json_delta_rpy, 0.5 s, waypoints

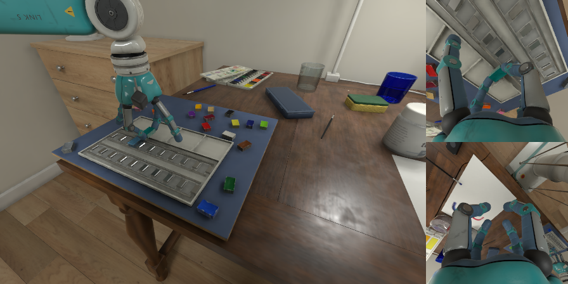R 336 -271 209, 0 1 -100, 0 100 1, 34, tips 0 -24 123, 24 0 123, 0 24 123, -24 0 123. L 383 333 45, 1 0 -100, -99 -11 -1, 24, tips 0 19 122, 76 0 122, 0 -19 123, -85 0 118. Base. Head 29 37. Camera 153 42 266, 70 39 -60, 48 -87 0

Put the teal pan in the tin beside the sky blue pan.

{"right": {"position": {"x": 0.1, "y": 0.1, "z": -0.2}, "rotation": {"roll": -0.4, "pitch": 0.4, "yaw": 0.0}, "thumb": {"thumb_x": 0.0, "thumb_y": -0.2, "thumb_z": -0.4}, "index": {"index_x": 0.3, "index_y": 0.0, "index_z": 0.3}, "middle": {"middle_x": 0.0, "middle_y": 0.3, "middle_z": 0.3}, "ring": {"ring_x": -0.3, "ring_y": 0.0, "ring_z": 0.3}}, "left": {"position": {"x": -20.6, "y": -6.8, "z": -4.1}, "rotation": {"roll": -0.2, "pitch": 0.4, "yaw": -3.2}, "grip": 0.07, "thumb": {"thumb_x": 0.0, "thumb_y": -8.3, "thumb_z": -3.8}, "index": {"index_x": -0.3, "index_y": 0.0, "index_z": 0.2}, "middle": {"middle_x": 0.0, "middle_y": 12.4, "middle_z": -5.8}, "ring": {"ring_x": -0.5, "ring_y": 0.0, "ring_z": -0.3}}, "base": {"forward": -0.4, "left": 0.0, "turn_left": 0.0}, "head": {"pan": 0.2, "tilt": -0.1}}
